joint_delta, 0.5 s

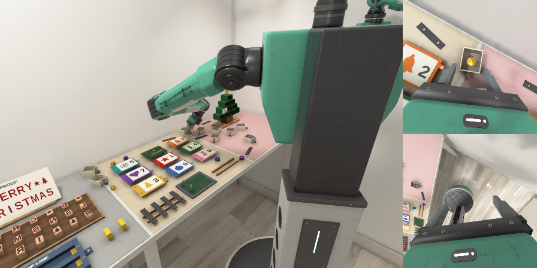R joints 129 58 -108 112 -66 98 -128, 492 -303 1244, 0 0 -100, 0 -100 0, 110. L joints 35 57 -52 86 33 -83 102, 580 563 803, 13 50 -86, 96 -27 -1, 66. Torso joints 699. Base. Camera -631 201 1366, 88 20 -43, 20 -98 -6

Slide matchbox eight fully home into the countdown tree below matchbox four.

L495493498484494514499500 B500500500
